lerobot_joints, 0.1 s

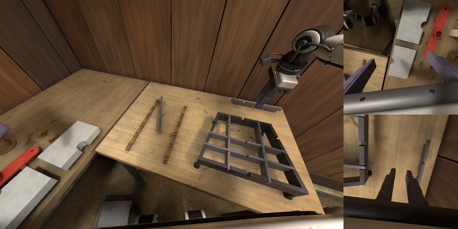R joints 102 63 -101 85 -89 86 -46, 522 -428 103, 11 -4 -99, 92 -38 12, 26. L joints 6 109 25 115 122 -108 34, 300 390 277, 0 0 -100, 0 100 0, 128. Torso joints 298. Base. Head -4 48. Camera 149 -5 465, 67 -5 -74, -7 -100 0
{"right_j1.pos": 102.3, "right_j2.pos": 62.8, "right_j3.pos": -100.6, "right_j4.pos": 84.7, "right_j5.pos": -89.1, "right_j6.pos": 85.9, "right_j7.pos": -45.9, "right_grip.pos": 20, "left_j1.pos": 6.3, "left_j2.pos": 108.7, "left_j3.pos": 25.3, "left_j4.pos": 115.3, "left_j5.pos": 121.8, "left_j6.pos": -108.4, "left_j7.pos": 33.9, "left_grip.pos": 100, "t1.pos": 298.1, "forward.pos": 0.0, "left.pos": 0.0, "turn_left.pos": 0.0, "pan.pos": -3.9, "tilt.pos": 48.1}

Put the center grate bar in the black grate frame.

{"right_j1.pos": 98.4, "right_j2.pos": 57.5, "right_j3.pos": -100.4, "right_j4.pos": 72.5, "right_j5.pos": -90.4, "right_j6.pos": 80.9, "right_j7.pos": -52.4, "right_grip.pos": 20, "left_j1.pos": 6.2, "left_j2.pos": 108.7, "left_j3.pos": 25.3, "left_j4.pos": 115.2, "left_j5.pos": 121.9, "left_j6.pos": -108.4, "left_j7.pos": 33.9, "left_grip.pos": 100, "t1.pos": 298.1, "forward.pos": 0.0, "left.pos": 0.0, "turn_left.pos": 0.0, "pan.pos": -3.9, "tilt.pos": 48.1}
